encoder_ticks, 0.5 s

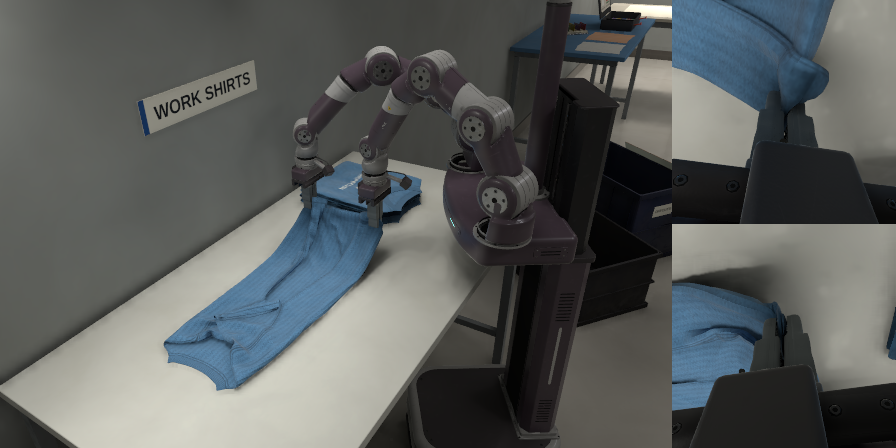R joints -1 39 16 81 0 44 34, 526 -182 122, 0 1 -100, -55 -84 0, 7. L joints -43 25 22 102 0 31 10, 338 -66 120, -1 1 -100, -54 -84 0, 7. Torso joints 709. Base. Camera 406 1291 904, 3 -86 -50, -100 -1 -4
2039,2496,2226,2969,2052,2547,2434,7,1562,2337,2295,3208,2046,2405,2163,7,709,0,0,2048

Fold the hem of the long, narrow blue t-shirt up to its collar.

2035,2499,2225,2966,2050,2550,2439,7,1567,2335,2296,3210,2049,2403,2156,7,709,37,56,2048
